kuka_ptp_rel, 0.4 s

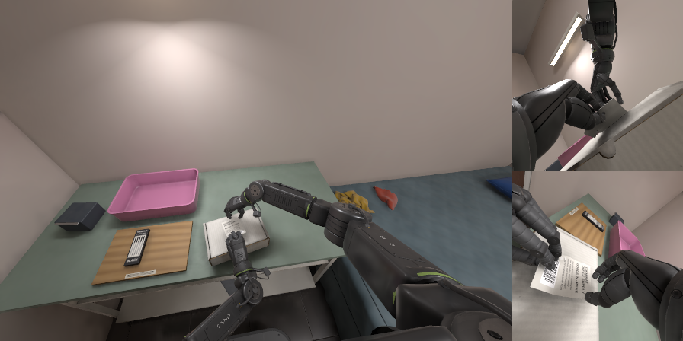R joints 53 16 -74 62 87 -46 -49, 544 17 113, 1 6 -100, 20 98 6, 26, tips 13 20 105, 17 59 106, 4 59 105, -11 59 102, -23 61 92. L joints 4 4 -57 73 -100 -70 113, 462 14 110, 85 16 -50, -49 -9 -87, 0, tips 12 -35 104, 16 -43 104, 1 -42 105, -10 -37 100, -23 -39 92. Torso joints 900. Base. Head -9 43. Camera 136 -12 756, 72 -11 -68, -15 -99 0

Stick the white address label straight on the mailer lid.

R: PTP_REL {A1 0.06, A2 -0.65, A3 0.08, A4 -0.70, A5 -0.12, A6 -0.22, A7 0.01}
R: GRIP(26.5)
L: PTP_REL {A1 0.06, A2 -0.12, A3 -0.06, A4 -0.41, A5 -0.09, A6 -0.10, A7 0.30}
